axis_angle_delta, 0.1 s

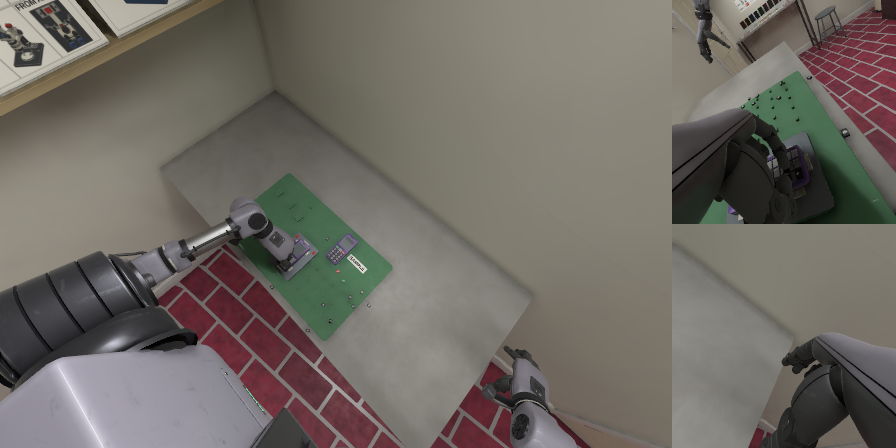R 428 -319 131, 0 0 -100, 100 0 0, 96, tips 15 -12 123, 26 105 124, 5 106 125, -16 106 122, -40 102 103. L 236 326 37, -5 -1 -100, -14 99 0, 1, tips 15 -34 108, 22 -56 109, 5 -45 64, -12 -42 57, -28 -39 52. Base. Head 45 68. Camera 201 40 889, 27 27 -92, 70 -71 0

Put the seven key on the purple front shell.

right position: 0.0 0.0 0.0; thumb: 0.0 0.0 0.0; index: 0.0 0.0 0.0; middle: 0.0 0.0 0.0; ring: 0.0 0.0 0.0
left position: -0.1 0.1 -0.3; rotation: 0.41 0.68 0.61 0.1; gripper: 0.0; thumb: 0.1 -0.5 -0.2; index: 0.0 0.4 -0.2; middle: 0.0 0.0 0.0; ring: 0.0 0.1 0.1; little: 0.0 0.1 0.1
base: 0.0 0.0 0.0
